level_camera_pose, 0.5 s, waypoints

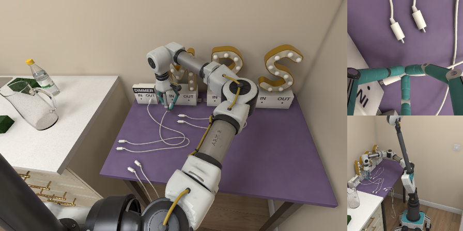R -105 654 673, 1 100 4, -91 3 -41, 3, tips 0 -7 199, 5 3 198, -8 6 199. Base. Camera 696, -9 72 69, 99 13 0
R474663418501600504409503459003t500500500i500500500m500500500 B500500500

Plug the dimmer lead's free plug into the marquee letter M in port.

R474663419500600504410502457000t500506498i495497497m509494496
